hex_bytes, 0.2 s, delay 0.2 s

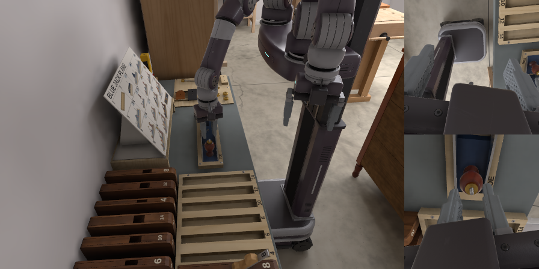R -2 602 773, 0 100 0, 95 0 30, 30. L 249 394 536, 0 100 1, -97 -1 24, 94. Base. Camera 716, -3 62 79, 100 5 0

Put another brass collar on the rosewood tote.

9FC88B71A800800800AE3800800800800800800000800800800
